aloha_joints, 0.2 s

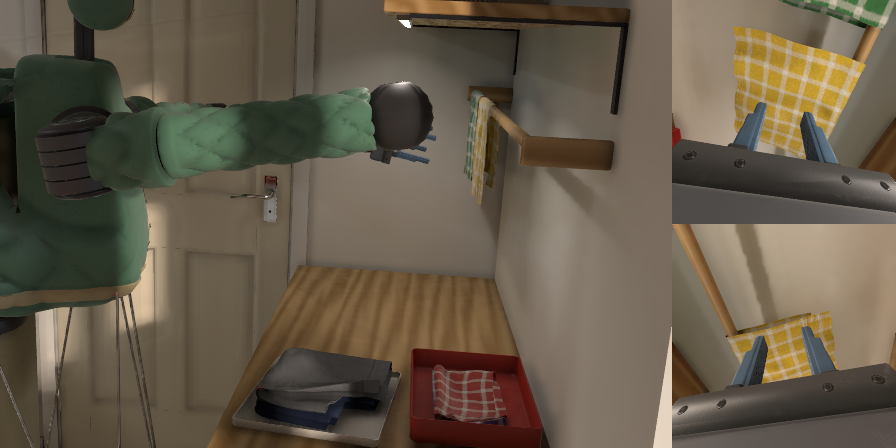R joints 102 17 -98 112 24 -107 13, 796 82 1281, 94 -26 -22, -21 5 -98, 43. L joints 79 64 -73 121 26 -46 -25, 848 272 1281, 94 -26 -22, 21 -6 98, 43. Torso joints 752. Base. Camera 250 -1641 1529, 19 95 -23, 98 -18 5
[1.383, 1.118, -1.281, 2.115, 0.448, -0.795, -0.436, 0.39, 1.773, 0.292, -1.714, 1.963, 0.422, -1.874, 0.230, 0.39, 0.752, 0.000, 0.000, 0.000]

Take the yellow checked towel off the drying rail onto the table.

[1.396, 1.135, -1.253, 2.085, 0.449, -0.742, -0.448, 0.39, 1.804, 0.254, -1.705, 1.913, 0.397, -1.873, 0.203, 0.39, 0.752, 0.000, 0.000, 0.000]
